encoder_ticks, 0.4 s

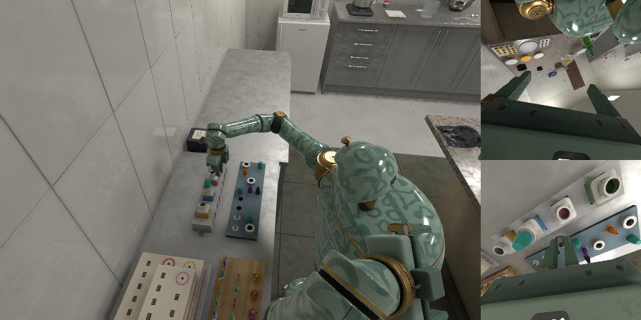R joints 99 71 -78 98 -132 123 15, 484 -419 976, 0 1 -100, -51 -86 -1, 13. L joints 118 4 9 83 -132 -144 32, 183 264 1436, -84 -25 -48, -5 -84 54, 110. Torso joints 258. Base. Camera 483 421 1846, -8 -72 -69, -99 11 0
3171,2854,1157,3168,550,3450,2223,13,3386,2099,2145,2995,550,406,2409,110,258,0,0,2048

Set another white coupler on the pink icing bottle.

3195,2819,1127,3031,539,3437,2032,9,3386,2099,2145,2995,550,406,2409,110,258,0,0,2048
